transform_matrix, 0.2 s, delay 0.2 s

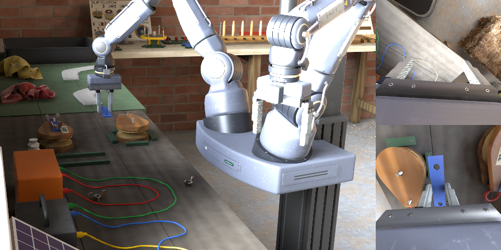R 333 -532 108, 0 0 -100, 99 -16 0, 27. L 260 400 287, 0 0 -100, -39 92 0, 110. Base. Camera 1042 1470 695, -44 -85 -29, -89 45 3
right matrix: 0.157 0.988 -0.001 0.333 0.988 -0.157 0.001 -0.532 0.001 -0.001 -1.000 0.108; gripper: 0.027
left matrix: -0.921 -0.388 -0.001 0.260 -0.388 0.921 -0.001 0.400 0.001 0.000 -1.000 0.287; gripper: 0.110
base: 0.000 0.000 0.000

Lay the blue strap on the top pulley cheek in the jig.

right matrix: 0.157 0.988 0.000 0.260 0.988 -0.157 0.001 -0.533 0.001 0.000 -1.000 0.108; gripper: 0.000
left matrix: -0.921 -0.388 -0.001 0.259 -0.388 0.921 -0.002 0.400 0.002 -0.001 -1.000 0.287
